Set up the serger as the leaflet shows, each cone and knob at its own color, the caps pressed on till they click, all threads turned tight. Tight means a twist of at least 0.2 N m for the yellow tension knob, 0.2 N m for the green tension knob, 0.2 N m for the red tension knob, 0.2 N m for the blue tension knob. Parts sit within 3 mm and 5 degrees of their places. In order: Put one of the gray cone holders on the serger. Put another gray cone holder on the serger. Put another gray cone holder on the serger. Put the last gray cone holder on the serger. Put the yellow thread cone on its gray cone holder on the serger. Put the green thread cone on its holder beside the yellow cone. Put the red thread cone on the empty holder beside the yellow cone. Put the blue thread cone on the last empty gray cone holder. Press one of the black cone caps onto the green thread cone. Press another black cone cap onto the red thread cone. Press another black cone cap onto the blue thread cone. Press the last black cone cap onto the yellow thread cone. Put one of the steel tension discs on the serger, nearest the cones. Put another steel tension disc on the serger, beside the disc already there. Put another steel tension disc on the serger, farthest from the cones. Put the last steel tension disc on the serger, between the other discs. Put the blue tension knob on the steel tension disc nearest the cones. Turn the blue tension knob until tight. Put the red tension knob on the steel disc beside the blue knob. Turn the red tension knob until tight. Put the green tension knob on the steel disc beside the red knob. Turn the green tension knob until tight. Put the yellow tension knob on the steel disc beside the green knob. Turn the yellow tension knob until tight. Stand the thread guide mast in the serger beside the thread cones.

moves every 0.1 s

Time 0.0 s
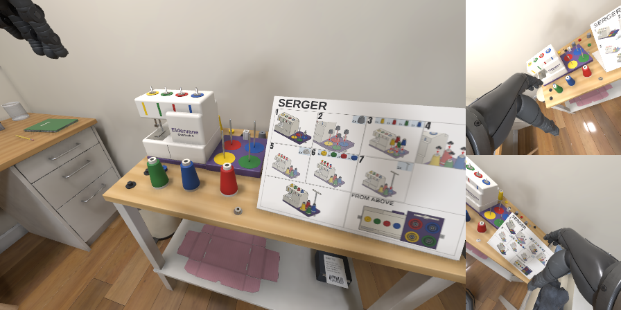C535 R556481298500600500515500599096t515488623i521606624m504606625r487607622l472604602e590493240 L436504308500600500485500401096t515512623i521394624m504394625r487393622l472396602e387496234 E509517

R501499499 L501499499
R500497498 L500497498
R500492496e499494498 L500492497e500493497
R500486495501500500500e500488496 L500486496501500500500e500486494
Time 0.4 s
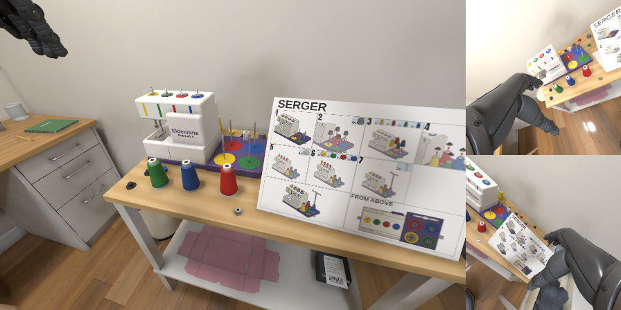C534 R556481298500600500515500599096t515488623i521606624m504606625r487607622l472604602e589493240 L436504309500600500485500401096t515512623i521394624m504394625r487393622l472396602e388497234 E509517

R500480494e500482495 L500480495e500478492
R501478495501500500500e499479496 L500477495501500500500e501473492
R501473497e496476496 L501473497e503470493
R500470499e492473496 L501470499e505468494
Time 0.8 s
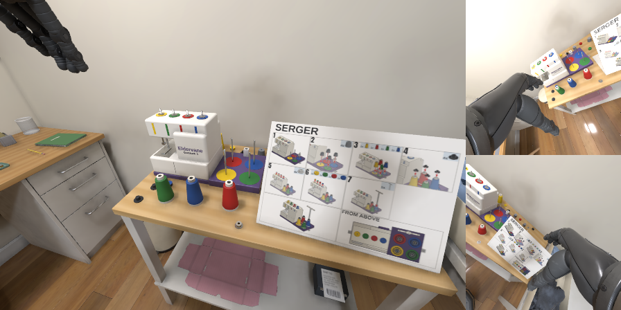C531 R558483304500600501515499599096t515488623i521606624m504606625r487607622l472604602e590497246 L438506315500600501485501401096t515512623i521394624m504394625r487393622l472396602e389499239 E509517

R500472500e493474496 L501472500e504469495
R500475499e496475495 L500474499e503471495
R501477499e498476495 L500476499e501472495
R501476499e498476495 L501476499e501472494
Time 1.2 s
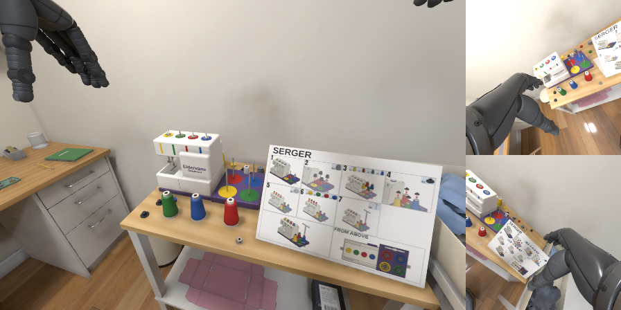C527 R559485312500600501515499599096t515488623i521606624m504606625r487607622l472604602e588499252 L439508323500600501484501401096t515512623i521394624m504394625r487393622l472396602e392500245 E509517

R501476499e497476495 L501476499e502472495
R501477499e497477495 L501477499e502473495
R501479500e498478495 L500478500e501475496
R500478500e497477496 L500477500e501475496
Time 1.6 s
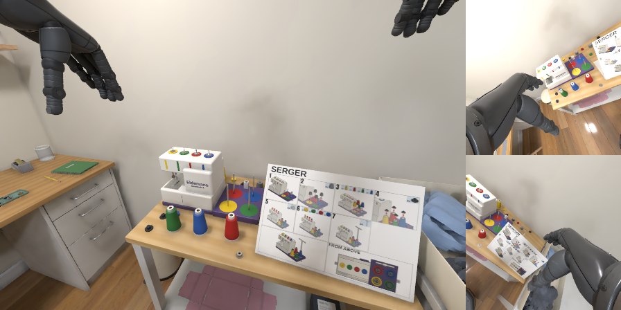C524 R560488319500600501515499599096t515488623i521606624m504606625r487607622l472604602e588501257 L440511330500600501484501401096t515512623i521394624m504394625r487393622l472396602e394500250 E509517

R500478500e497477496 L500478500e501475497
R500476500e496476496 L501477500e502474497
R501477500e498477497 L501478500e501474497
R501476500e496476497 L501475500e502473498
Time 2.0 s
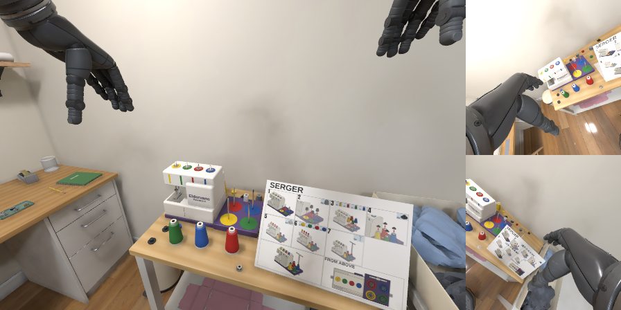C522 R561490325500600501515499599096t515488623i521606624m504606625r487607622l472604602e588503261 L441513336500600501484501401096t515512623i521394624m504394625r487393622l472396602e395501255 E509517

R501478500e498477497 L501477500e502475498
R501478501e497477497 L501477500e502475498
R501477501e496477498 L501478500e502476499
R501478501e496477498 L501478501e502476499
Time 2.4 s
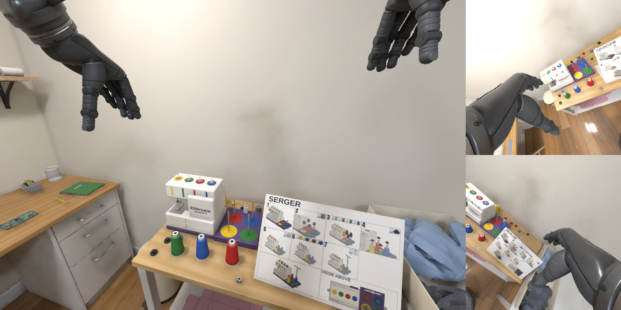C520 R562492330500600501515499599096t515488623i521606624m504606625r487607622l472604602e587504264 L442515341500600501484501401096t515512623i521394624m504394625r487393622l472396602e397501259 E509517

R501479500e497478498 L501478501e502477500
R501479500500500500500e498479499 L501478500500500500500e501478500
R501479500e498478499 L501479500e501477500
R501480501e498479499 L501480500499500500500e501477500
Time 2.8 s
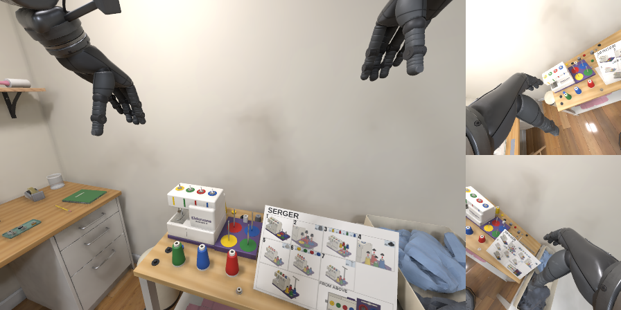C519 R562493334500600501515499599096t515488623i521606624m504606625r487607622l472604602e586505267 L442516345500600501484501401096t515512623i521394624m504394625r487393622l472396602e398502262 E509517

R501481501e500480499 L501481501e500478501
R501484501e504481500 L501484501e498479500
R501490500499500500500e504487500 L500489500e497485500
R502495500e501494501 L500495500
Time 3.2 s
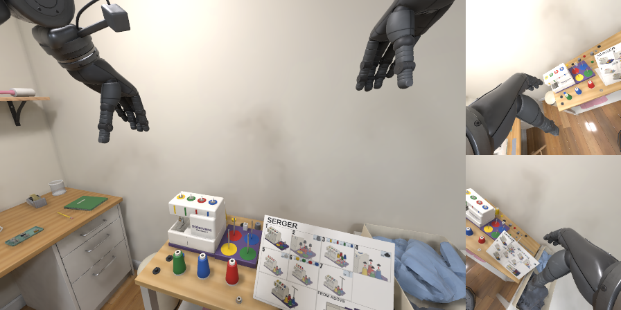C518 R563496336500600500515500599096t515488623i521606624m504606625r487607622l472604602e588506269 L443519347500600500484500401096t515512623i521394624m504394625r487393622l472396602e398502264 E509517

hold
hold
hold
L501498498
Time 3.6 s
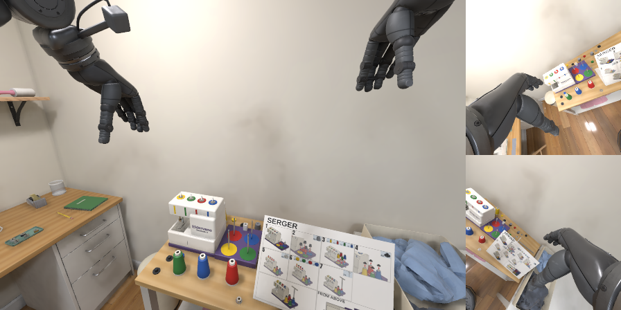C518 R563496337500600500515500599096t515488623i521606624m504606625r487607622l472604602e588505269 L443519348500600500484500401096t515512623i521394624m504394625r487393622l472396602e398502264 E509517

hold
R500499499
R499500500501500501500
R496502503501499504500
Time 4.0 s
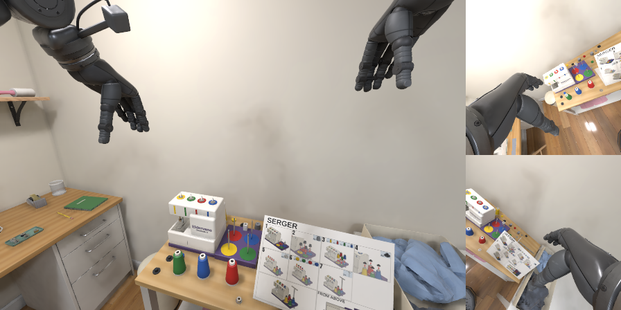C518 R562496337499600500515500599096t515488623i521606624m504606625r487607622l472604602e588506269 L443519347500600500484500401096t515512623i521394624m504394625r487393622l472396602e398502264 E509517

R492504506502498506500
R487505510502497509500
R482506512503497512500e506506503
R478508513503497516500e508508503
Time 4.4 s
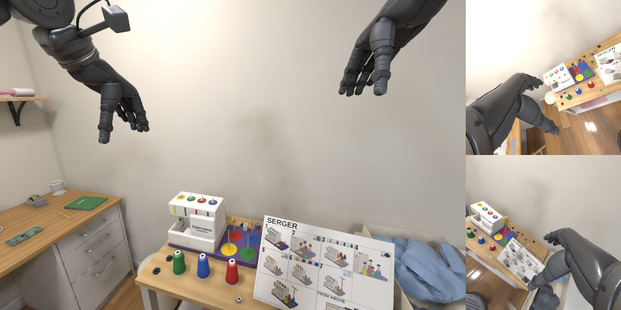C518 R556498341486599503512499599096t515488623i521606624m504606625r487607622l472604602e589508271 L443519347500600500484500401096t515512623i521394624m504394625r487393622l472396602e398502264 E509517

R473509513502496520500e510511504
R469508512501495524500e511514507
R464506511500496527500e511515508
R462505508499496531500e514518508
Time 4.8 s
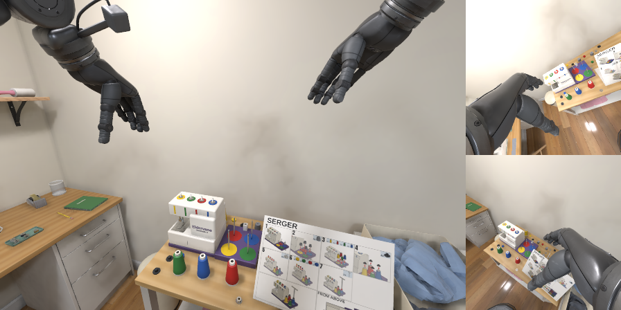C518 R542502346455589502506501600096t515488623i521606624m504606625r487607622l472604602e593513273 L443519347500600500484500401096t515512623i521394624m504394625r487393622l472396602e398501264 E509517

R460502505496496535500e515521508
R461497501492497540500e516522508
R463492498488498543500e516523507
R467486495484498546500e517525506
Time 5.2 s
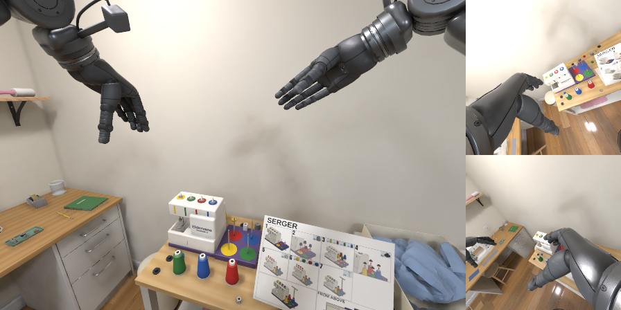C518 R525499346416553491499514599096t515488623i521606624m504606625r487607622l472604602e599521276 L443519347500600500484500401096t515512623i521394624m504394625r487393622l472396602e398501264 E509517

R473479492479499549500e517524504
R481472491473499551500e516522502
R489467490466499552500e516518497
R498464492461498551500e514513495
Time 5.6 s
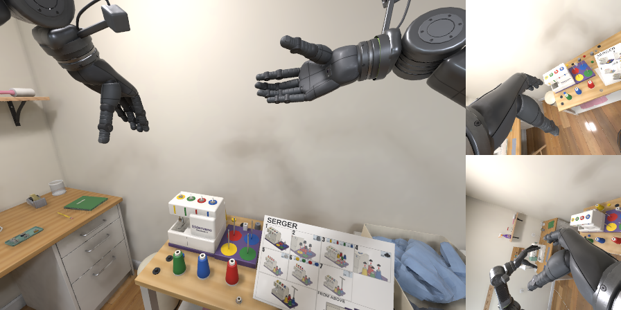C518 R517485343403483483477543587096t515488623i521606624m504606625r487607622l472604602e605529277 L443519347500600500484500401096t515512623i521394624m504394625r487393622l472396602e398502264 E509517

R505463495456498550500e513508492
R512468501453497548500e512505491
R518475507450496548500e512503490
R524485515447495548500e512503489
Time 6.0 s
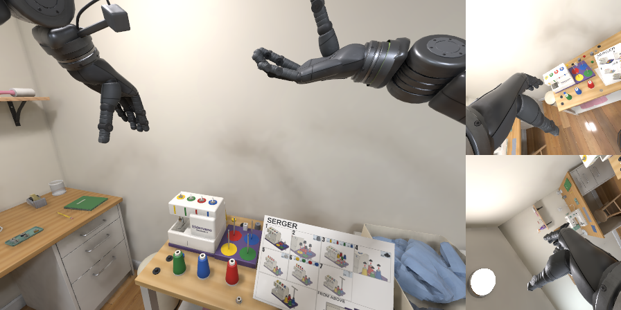C518 R523472346436424513438561549096t515488623i521606624m504606625r487607622l472604602e610532273 L443519347500600500484500401096t515512623i521394624m504394625r487393622l472396602e398502264 E509517

R528498522445494548500e511503489
R531511527443495548500e511503489
R532525529441496548500
R531539527441497548500
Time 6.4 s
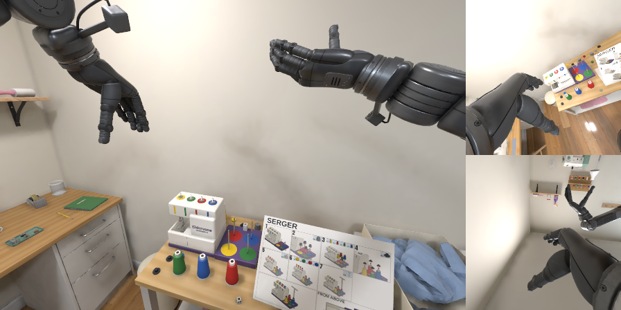C518 R537478359485432571404528506096t515488623i521606624m504606625r487607622l472604602e614533269 L443519347500600500484500401096t515512623i521394624m504394625r487393622l472396602e398502264 E509517

R529553525441499548500
R526565520442501548500
R525573513442505547500
R525580505443510546500e509506490
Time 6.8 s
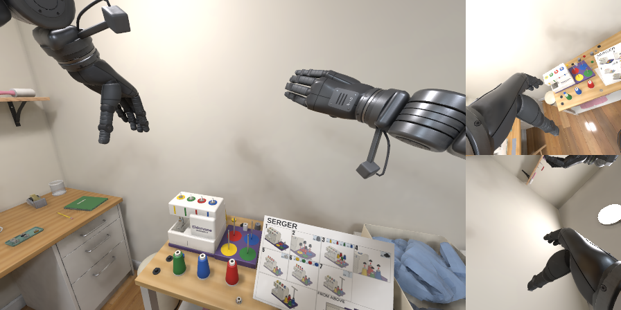C518 R548507368511504599406467512096t515488623i521606624m504606625r487607622l472604602e618535265 L443519347500600500484500401096t515512623i521394624m504394625r487393622l472396602e398502264 E509517

R526579497446514543500e509505489
R527571490453518537500
R529562485459521532500
R530554480465522527500
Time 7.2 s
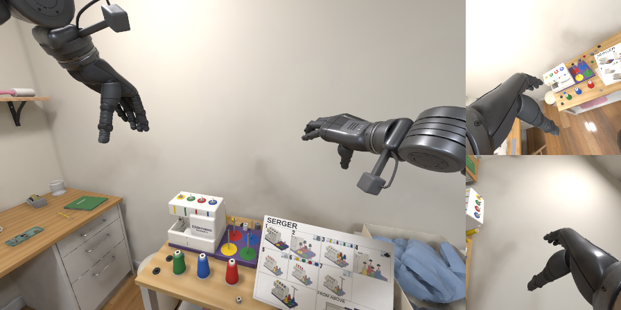C518 R559537363515566573438449559096t515488623i521606624m504606625r487607622l472604602e621537261 L443519347500600500484500401096t515512623i521394624m504394625r487393622l472396602e398501264 E509517

R530548477469523523500e508511493
R529542474472523519500e509514493
R527538473474522517500e507512494
R525533472477521514500e507509492
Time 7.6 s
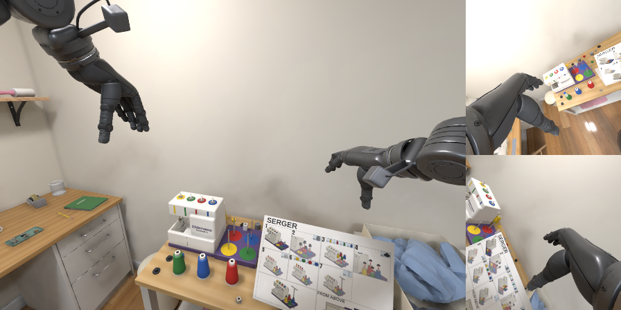C518 R570555352510591539473465590096t515488623i521606624m504606625r487607622l472604602e625542258 L443519347500600500484500401096t515512623i521394624m504394625r487393622l472396602e397501264 E509517

R522529472479520512500e505506493
R519525472482519510500e505508494
R517521474484517508500
R514517477486515506500
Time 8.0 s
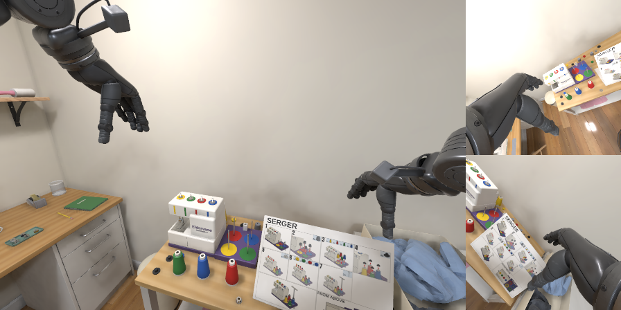C518 R577565340504599515500485599096t515488623i521606624m504606625r487607622l472604602e627546255 L443519347500600500484500401096t515512623i521394624m504394625r487393622l472396602e397502264 E509517

R511514480488512505500
R509511483490510504500
R507508486493508502500e502505498
R505505490495506501500
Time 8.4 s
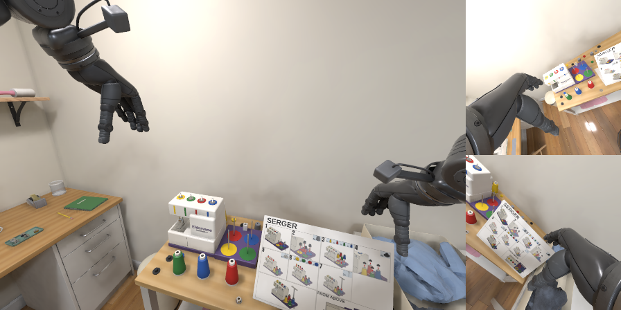C518 R580570333501600502514498599096t515488623i521606624m504606625r487607622l472604602e628547253 L443519347500600500484500401096t515512623i521394624m504394625r487393622l472396602e397501264 E509517

R503503494497503501500
hold
R500499499
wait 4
R499498499
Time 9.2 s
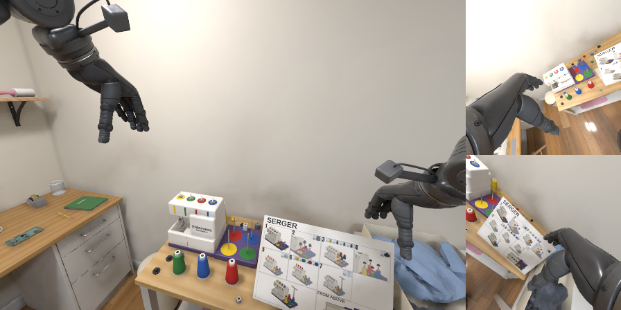C518 R581570332500600500515500599096t515488623i521606624m504606625r487607622l472604602e629547253 L443519347500600500484500401096t515512623i521394624m504394625r487393622l472396602e397501264 E509517

hold
hold
hold
R494499507 L497509498499501500500e490508503
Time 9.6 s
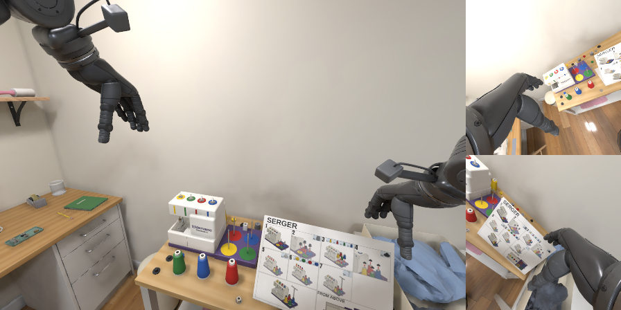C518 R581570332500600500515500599096t515488623i521606624m504606625r487607622l472604602e628547253 L443519347500600500484500401096t515512623i521394624m504394625r487393622l472396602e397501264 E509517

R487499516 L493520495498503499500e480518505
R477500528 L487536493497506499500e471526503
R469500537 L483548491495507498500
R465499542 L482554489494508498500
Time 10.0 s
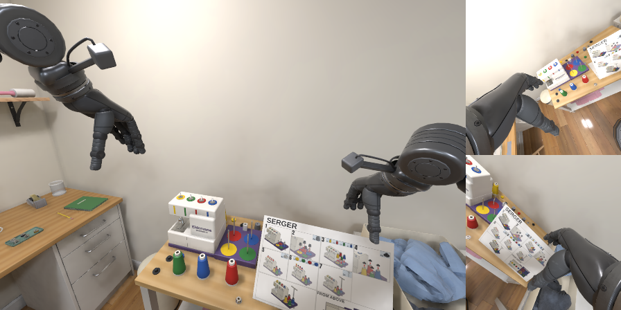C518 R571570344500600500515500599096t515488623i521606624m504606625r487607622l472604602e623545263 L438534344502600495477495403096t515512623i521394624m504394625r487393622l472396602e388510265 E509517

R465499542 L482555487494509497500
R466499542 L484555485494510497500
R466500541 L485555484494510497500
R467500541 L486553482494510498500
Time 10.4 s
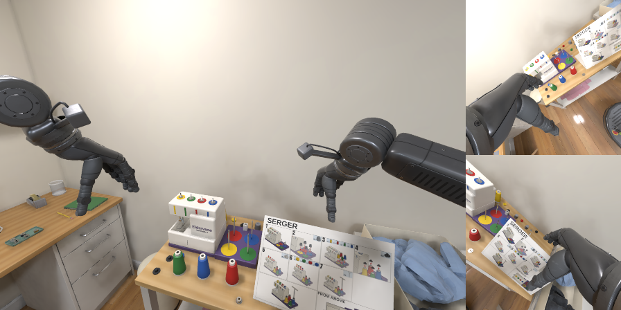C518 R558570361500600499515501599096t515488623i521606624m504606625r487607622l472604602e610543279 L432556338504599486464489407096t515512623i521394624m504394625r487393622l472396602e376526263 E509517

R467499541 L486553481494510498500
R467499541e455494530 L487552480493510497500
R467499541 L488553478493511497500
R467499541 L489553477493511497500
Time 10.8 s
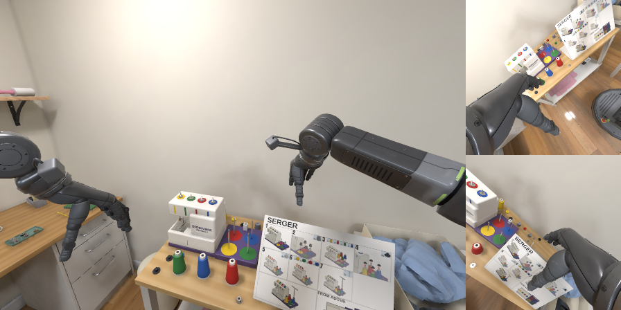C518 R545570377500600499515501599096t515488623i521606624m504606625r487607622l472604602e592541291 L427577330505597477450482415096t515512623i521394624m504394625r487393622l472396602e368544261 E509517

R469499539 L490552475493512497500
R475499530 L491551474492512497500
R484498521 L493551472492513497500
R493498510 L494549471492513498500e499552489
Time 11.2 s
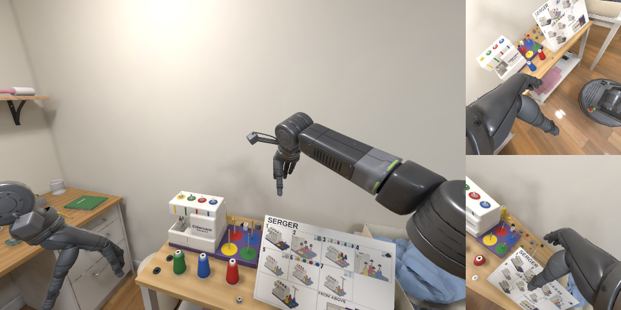C518 R536570388500600500515500599096t515488623i521606624m504606625r487607622l472604602e575541298 L423598320505594466436477427096t515512623i521394624m504394625r487393622l472396602e365565257 E509517

L495549468491513497500e501547485
L496548467491513497500
R502499498 L496548465491514497500
L497546465491515497500
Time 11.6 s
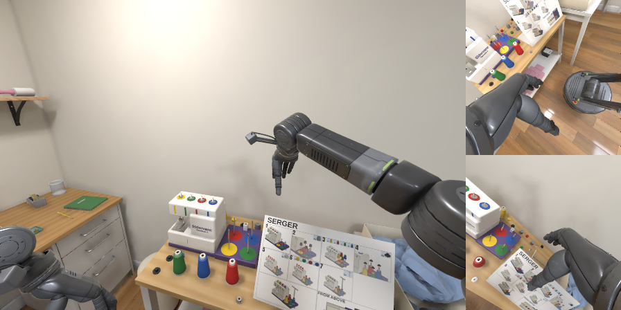C518 R536570389500600500515500599096t515488623i521606624m504606625r487607622l472604602e573541299 L421617307501589454423472443096t515512623i521394624m504394625r487393622l472396602e365583251 E509517

L498545464491515496500
L499545463491515496500
L500544461490515497500
L501543460490515497500
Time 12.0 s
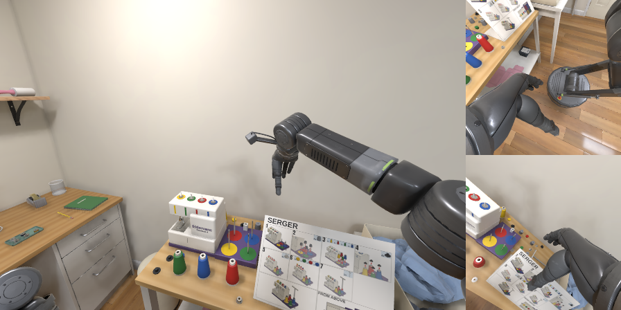C518 R536570389500600500515500599096t515488623i521606624m504606625r487607622l472604602e573541299 L420635292495582443412470464096t515512623i521394624m504394625r487393622l472396602e368593244 E509517

L502543460490515496500
L502543460491515496500
L502543459491515496500
L502543459491515496500
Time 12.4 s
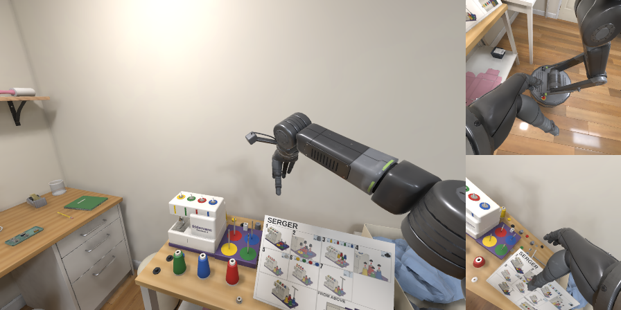C518 R536570389500600500515500599096t515488623i521606624m504606625r487607622l472604602e573541299 L420652276487575435405472487096t515512623i521394624m504394625r487393622l472396602e370597239 E509517

L502543459490515496500
L502543460491515497500
L502543461491515497500
L502545462491514496500
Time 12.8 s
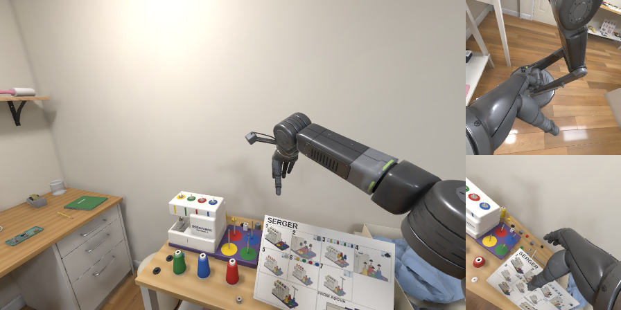C518 R536570389500600500515500599096t515488623i521606624m504606625r487607622l472604602e573541299 L420669260476566429403476510096t515512623i521394624m504394625r487393622l472396602e373604237 E509517

L501545463491514496500
L500546463492514496500
L500546464492514497500
L499548465492513497500
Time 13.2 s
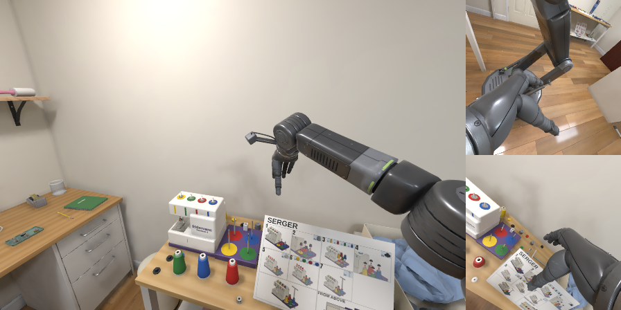C518 R535570389500600500515500599096t515488623i521606624m504606625r487607622l472604602e573541299 L419688245466559427406484530096t515512623i521394624m504394625r487393622l472396602e380615236 E509517

L498548467492513497500
L497549469493513497500
L496550470493513496500
L495551471493512496500
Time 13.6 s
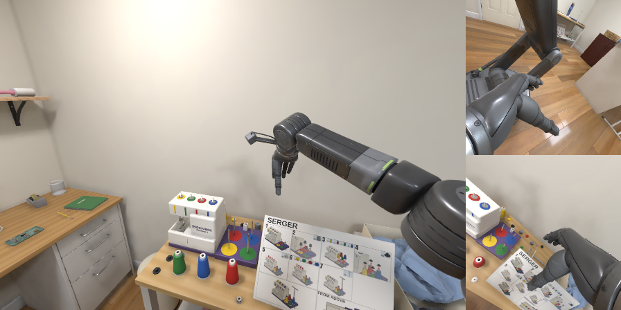C518 R535570389500600500515500599096t515488623i521606624m504606625r487607622l472604602e573541299 L417708233456553427412493548096t515512623i521394624m504394625r487393622l472396602e390626237 E509517

L495552472493512497500
L494549476494511498500
L494547479495510498500
L494539483496508498500
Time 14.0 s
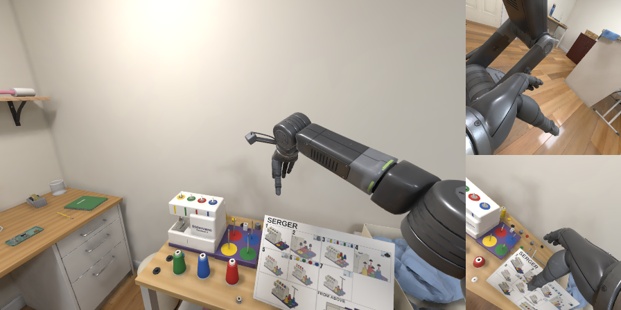C518 R535570389500600500515500599096t515488623i521606624m504606625r487607622l472604602e572541299 L414727224447548430420500560096t515512623i521394624m504394625r487393622l472396602e407637243 E509517

L496530486497506498500
L497517492498504499500
L498507496
hold
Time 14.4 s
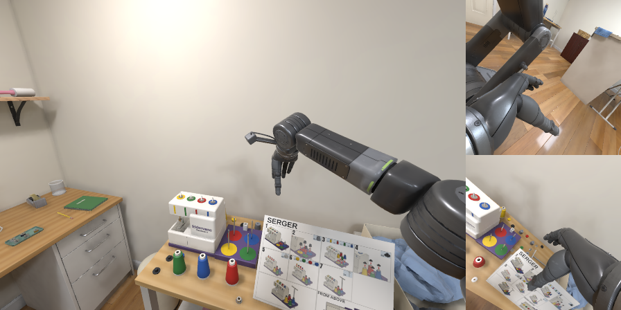C518 R535570389500600500515500599096t515488623i521606624m504606625r487607622l472604602e572541299 L413733221445547431423503564096t515512623i521394624m504394625r487393622l472396602e420642249 E509517

hold
hold
hold
hold
R502499499 L501499499
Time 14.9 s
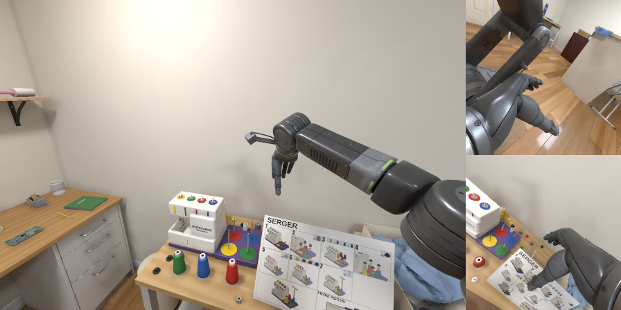C518 R535570389500600500515500599096t515488623i521606624m504606625r487607622l472604602e572541299 L413733221445547431423503564096t515512623i521394624m504394625r487393622l472396602e419642249 E509517

R503499499 L501498499
hold
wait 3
Rr500498500
Ri501500500m501500500r500475500l501490505
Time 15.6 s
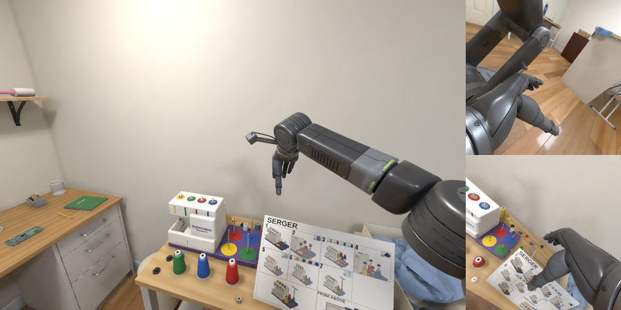C518 R536570389500600500515500599096t515488623i521606624m504606625r487606622l472604602e573541299 L413733221445547431423503564096t515512623i521394624m504394625r487393622l472396602e419642248 E509517

Ri502500500m502500500r501445484l504460505
Ri502500500r502442459l507438483
Rr502463446l506449456
Rr501488463l503477457
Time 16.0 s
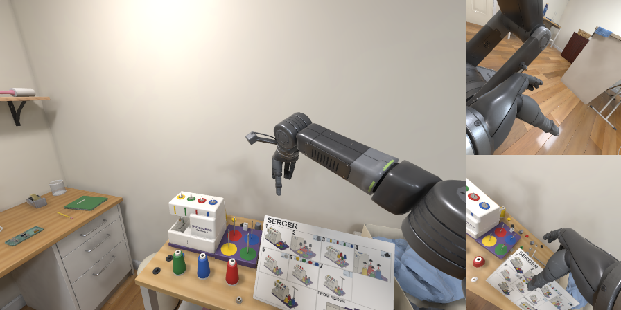C518 R536570389500600500515500599096t515488623i523606624m506606625r489541582l478541586e573541299 L413733221445547431423503564096t515512623i521394624m504394625r487393622l472396602e419642248 E509517

Rr501499485l500498475
Rl500501494
Rt500503501i500494501m500497500r500500498l500501496
Rt500509501i500488501m500491500r500500499
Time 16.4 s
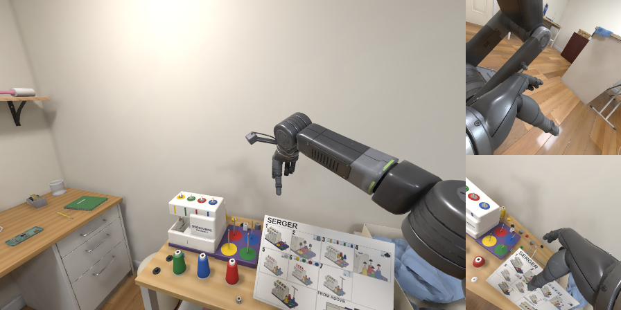C518 R536570389500600500515500599096t515488623i523604625m506606625r490540567l478539562e573541299 L413733221445547431423503564096t515512623i521394624m504394625r487393622l472396602e419642248 E509517

Rt500511501i501486501m500488500
Rt500511500i501488500m500488500
Rt500512500i500489500m500488500
Rt500513500i500489500m500488500
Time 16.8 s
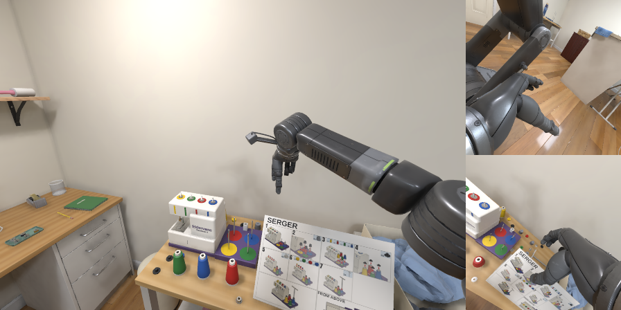C518 R536570389500600500515500599071t515503624i524587626m506591625r490540566l478539560e573541299 L413733221445547431423503564096t515512623i521394624m504394625r487393622l472396602e419642248 E509517

Rt500514500i500490500m500488500
Rt500510500i500495500m500490500
Rt500503500i500497500m501495500
Rt500502500m501497500
